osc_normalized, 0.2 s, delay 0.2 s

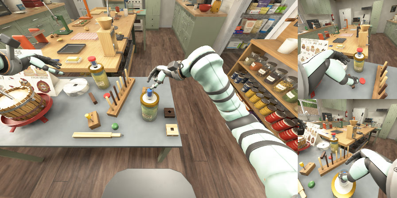R 465 -5 263, -17 62 -76, 97 26 0, 19, tips 13 18 104, 13 61 105, 6 36 62. L 491 352 316, 41 -49 -77, -77 -64 0, 51, tips 13 -7 104, 20 -71 106, 5 -71 106. Base. Head 0 42. Camera 153 1 541, 63 0 -77, 0 -100 0

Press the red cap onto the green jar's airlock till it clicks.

[0.001, -0.001, 0.006, 0.000, 0.000, 0.000, 0.52, 0.000, 0.000, 0.000, 0.000, 0.000, 0.000, 0.000, 0.000, 0.000, 0.000, 0.000, 0.000, 0.000, 0.000, 0.000, -0.28, 0.000, 0.000, 0.000, 0.000, 0.000, 0.000, 0.000, 0.000, 0.000, 0.000, 0.000, 0.000, 0.000, 0.000]
